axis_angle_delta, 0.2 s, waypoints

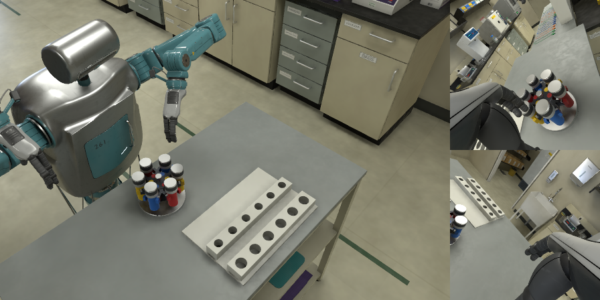R 299 -314 322, 0 0 -100, 100 -1 0, 96, tips 15 -12 123, 21 106 124, 4 106 125. L 381 94 204, 1 -1 -100, -52 85 -1, 68, tips 15 -5 124, 21 -89 126, 4 -89 125. Base. Camera 1035 -568 1016, -40 59 -70, 83 56 1

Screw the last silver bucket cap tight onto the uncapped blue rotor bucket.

right position: 0.0 0.0 0.0; thumb: 0.0 0.0 0.0; index: 0.0 0.0 0.0
left position: -1.7 3.7 2.7; rotation: 0.01 0.06 1.00 12.5; gripper: 7.0; thumb: 0.0 0.1 0.0; index: 0.0 -0.1 0.0; middle: 0.0 -0.1 0.0
base: 0.0 0.0 0.0
